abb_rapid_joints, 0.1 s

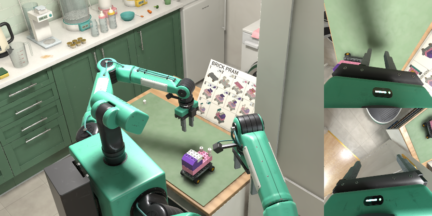R joints 133 65 -92 125 -52 108 -96, 363 -292 352, 0 0 -100, 30 96 0, 110. L joints 110 54 -108 113 100 -83 -22, 529 260 138, 0 -1 -100, 98 20 -1, 38. Torso joints 644. Base. Camera -309 -966 1314, 41 70 -58, 83 -55 -8
T_ROB_R: MoveAbsJ [133.5,65.0,-92.1,125.5,-52.2,108.4,-96.3], vmax, fine, tool0;
T_ROB_R: g_MoveTo 110.0;
T_ROB_L: MoveAbsJ [109.6,53.7,-107.8,113.2,100.2,-83.5,-21.5], vmax, fine, tool0;
T_ROB_L: g_MoveTo 38.3;
Set_torso [644.5];
Set_base [0.0,0.0,0.0];

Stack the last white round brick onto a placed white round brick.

T_ROB_R: MoveAbsJ [133.5,65.0,-92.1,125.4,-52.2,108.4,-96.3], vmax, fine, tool0;
T_ROB_L: MoveAbsJ [110.3,59.8,-109.8,111.8,98.8,-84.2,-28.7], vmax, fine, tool0;
Set_base [0.0,-0.1,0.0];
